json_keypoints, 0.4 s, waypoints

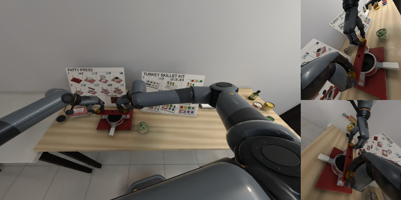R 536 32 125, -1 0 -100, 54 84 0, 22, tips 16 28 123, 25 66 125, 6 66 124, -14 42 56. L 579 197 127, 1 -1 -100, -46 89 -1, 22, tips 18 -28 123, 25 -66 124, 6 -66 125, -14 -42 56. Base. Camera 126 -22 645, 65 -18 -74, -27 -96 0
{"right": {"points": [536.5, 31.9, 245.3, 524.5, 14.6, 125.4, 547.1, 49.7, 125.3], "thumb": [16.0, 28.1, 123.2], "index": [25.3, 66.3, 124.7], "middle": [5.6, 66.3, 124.2], "ring": [-13.5, 42.5, 56.5]}, "left": {"points": [578.6, 198.4, 246.6, 569.6, 215.7, 126.4, 588.8, 178.8, 126.9], "thumb": [18.0, -28.0, 123.4], "index": [25.2, -65.8, 124.3], "middle": [5.6, -66.2, 124.7], "ring": [-13.5, -42.2, 56.5]}, "base": [0.0, 0.0, 0.000]}

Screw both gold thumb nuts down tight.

{"right": {"points": [536.1, 33.3, 245.2, 523.4, 29.8, 125.2, 548.7, 38.2, 125.2], "thumb": [19.0, 42.4, 119.2], "index": [24.2, 57.3, 122.3], "middle": [5.6, 58.9, 121.7], "ring": [-13.4, 42.5, 56.4]}, "left": {"points": [580.0, 199.9, 246.2, 583.1, 211.5, 126.1, 577.8, 185.4, 126.4], "thumb": [17.0, -44.0, 118.3], "index": [25.1, -59.1, 122.6], "middle": [5.6, -56.9, 121.3], "ring": [-13.3, -41.5, 56.8]}}
